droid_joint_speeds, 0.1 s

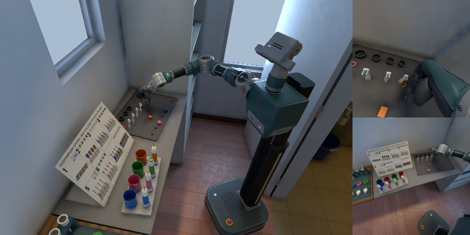R joints 47 77 -52 91 47 -67 80, 543 -524 87, 11 8 -99, 53 -85 -1, 17, tips 17 24 107, 17 69 108, 6 43 74, -10 40 66, -21 39 59. Torso joints 714. Base. Camera 749 643 1002, -26 -70 -66, -94 33 2

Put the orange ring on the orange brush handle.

[-0.24, -0.09, -0.02, -0.18, -0.20, 0.32, 0.56, 0.82, 0.000, 0.000, 0.000, 0.000, 0.000, 0.000, 0.000, 0.000, 0.000, 0.000, 0.000, 0.000, 0.000, 0.000, 0.000, 0.000, 0.000, 0.000, 0.00]
